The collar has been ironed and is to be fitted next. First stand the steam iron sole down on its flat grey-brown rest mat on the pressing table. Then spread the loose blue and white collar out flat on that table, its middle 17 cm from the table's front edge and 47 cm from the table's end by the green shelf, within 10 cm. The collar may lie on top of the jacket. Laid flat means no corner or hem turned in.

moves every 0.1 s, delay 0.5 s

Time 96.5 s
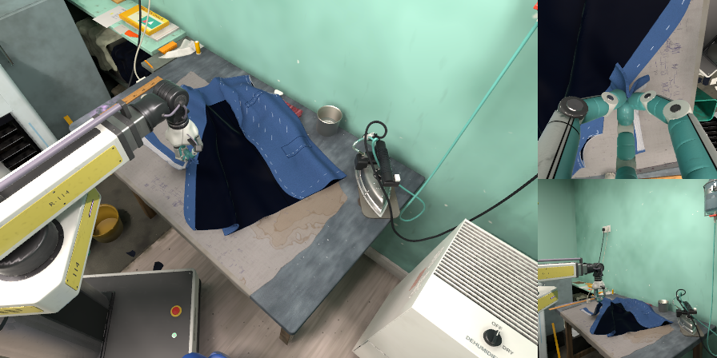C556 R434715423500600500402500482000t500490646i505506645m495501642e418654404

R500529499e500522500
R500526499e500522500
R500520500e500518500
hold
hold
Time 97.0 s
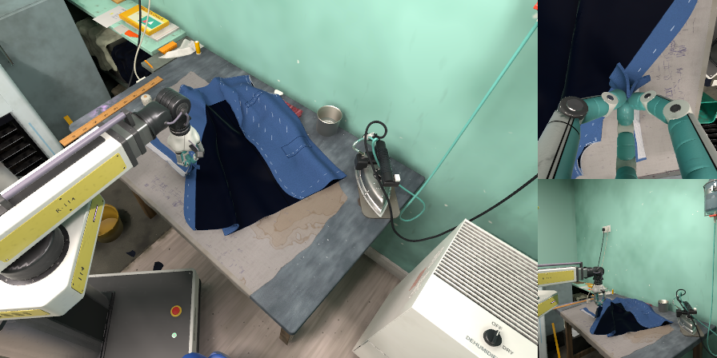C556 R434725423500600500402500482000t500490646i505506645m495501642e418664404

hold
hold
hold
R507501493500499500500
R513502487500498500500
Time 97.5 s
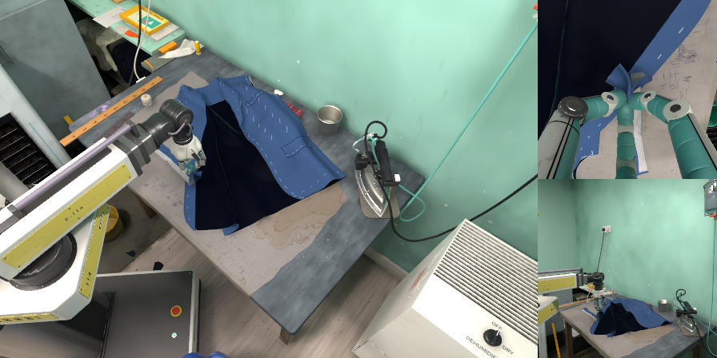C556 R434732422500600500402500482000t500490646i505506645m495501642e418671404

R516502484500497500500
R516501484
R516501484500498500500
R514501485500498500500
R509502491
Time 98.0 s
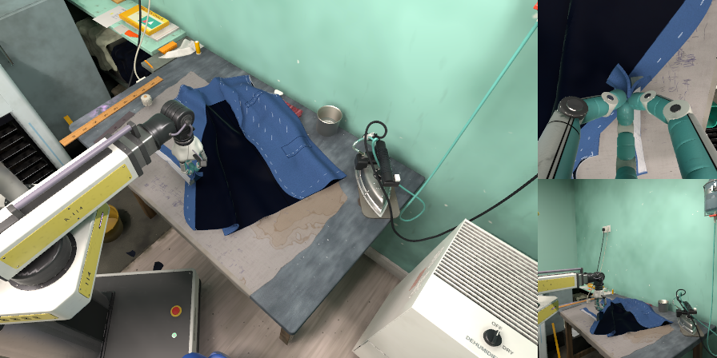C556 R437732420500600500402500480000t500490646i505506645m495501642e421671402

hold
hold
hold
hold
R500503500
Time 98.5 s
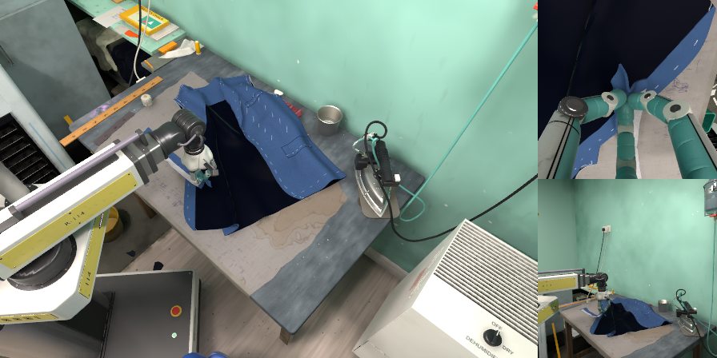C556 R444732412500600501403500477000t500490646i505506645m495501642e427671395

R500508500e499507501
R500517500e499515501
R500524500e500521500
R500526500e500523500
R500523500e500522500
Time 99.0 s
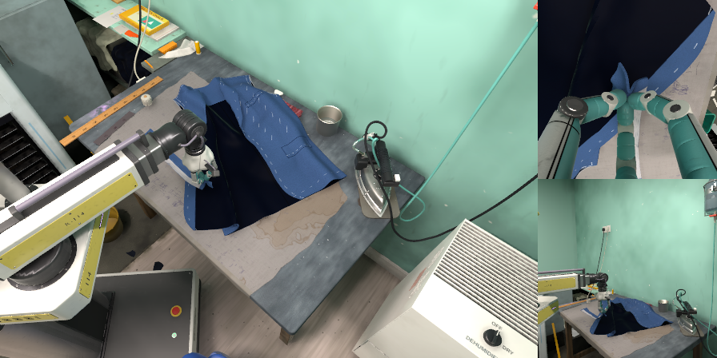C556 R445732412500600500403500477000t500490646i505506645m495501642e427671396

R500517500e500516500
hold
hold
hold
hold
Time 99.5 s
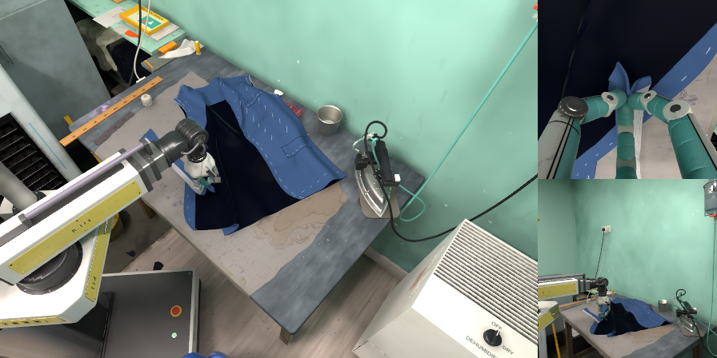C556 R445743412500600500403500477000t500490646i505506645m495501642e427682396

R504502496
R508502492
R509502490
R508501491
R505501494
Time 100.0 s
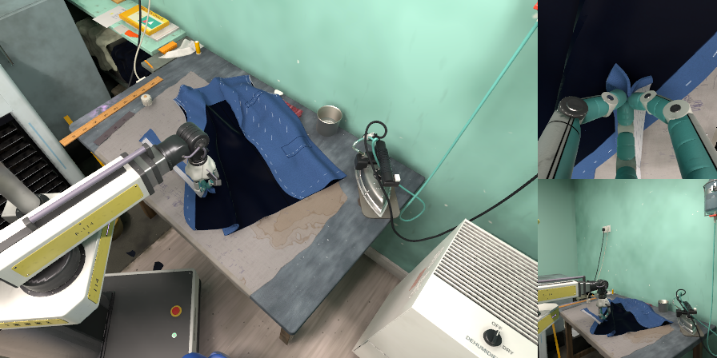C556 R445744412500600500403500477000t500490646i505506645m495501642e427683396

hold
Rm505499498
hold
R500502500
R500506500e500505501
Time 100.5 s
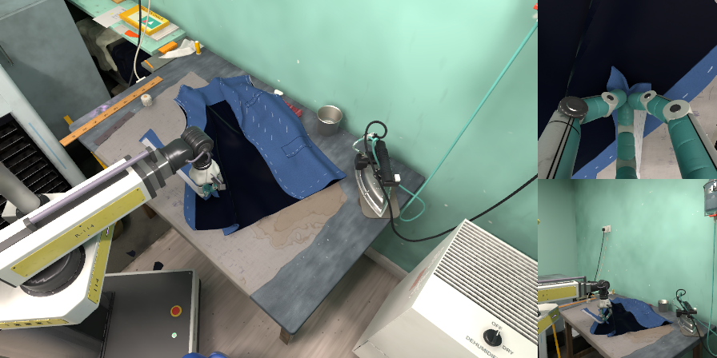C556 R449744408500600501403500477000t500490646i505506645m495501642e430683392

R500512500e500511501
R500516500i492492494e500515501
R500515500e500513501
hold
hold
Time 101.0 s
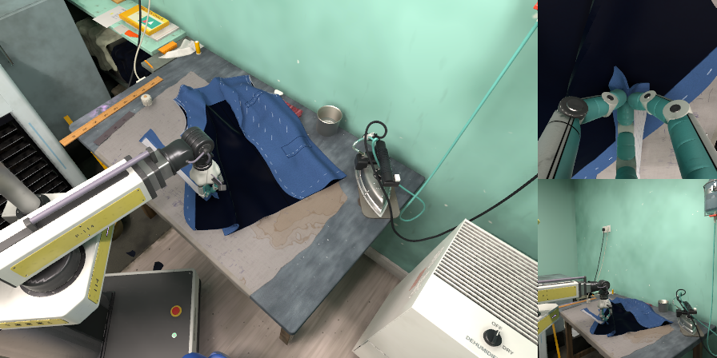C556 R448745408500600500403500477000t500490646i505506645m495500643e430684392

hold
hold
hold
hold
R500503500
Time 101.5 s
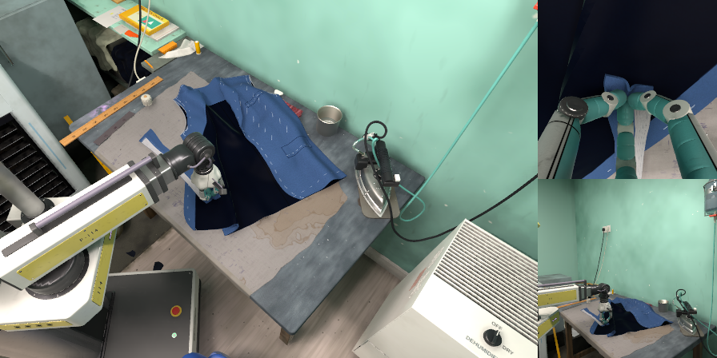C556 R448750408500600500403500477000t500490646i505506645m495500643e430689392

R500504500
R500504500
R500505500
R500506500
R500506500
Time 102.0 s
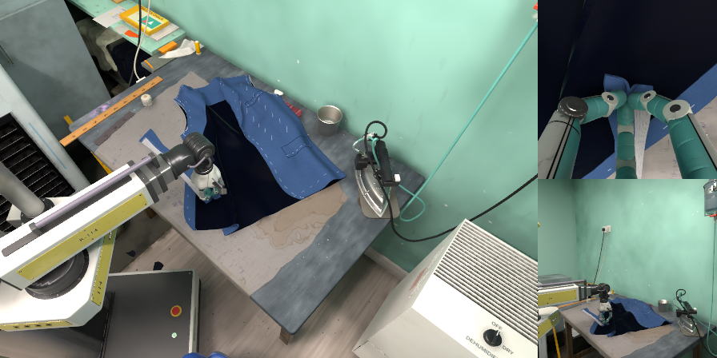C556 R448750408500600500403500477000t500490646i505506645m495500643e430689392

R500505500
R501504500
R500501500
hold
hold
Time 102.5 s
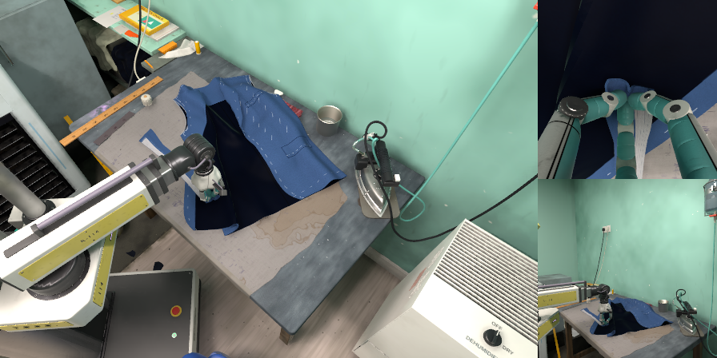C556 R448752408500600500403500477000t500491646i505506645m495501643e430691392

hold
hold
R501502499t500506497i493492495m505499498
R503502498t500499499i500496498m498503500
R504502497t500487501i512503501m487509503
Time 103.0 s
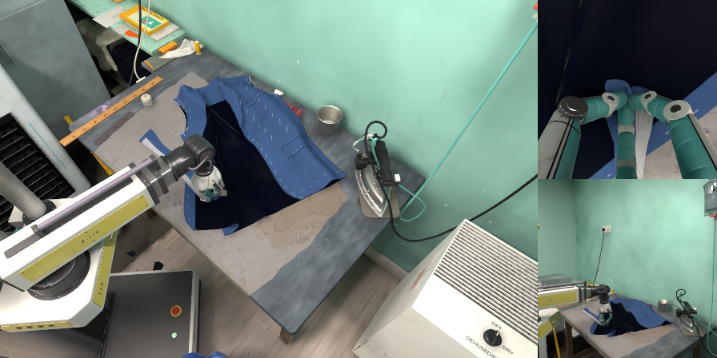C556 R449752408500600500403500477000t500491645i504507645m495501643e430691392

R504502496t500480502i520508502m481512504
R504502496t500479502i521509501m483511503
R504502497t500482502i519509501m485509502
R504502497t500484502i515506500m487508502
R504501497t500487503i511504501m488507503
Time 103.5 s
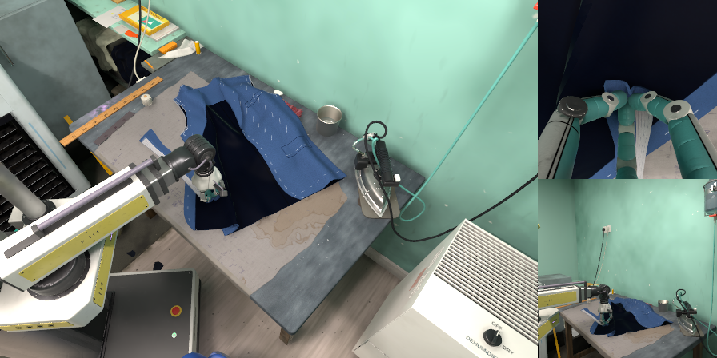C556 R449752408500600500403500477003t500490644i506507645m492503643e430691392

Rt500491502i503501500m494504502
R502502500t500502501i493496499m503499500
Rt500508499i487493497m509495498
Rt500509499i486493497m511494497
Rt500507498
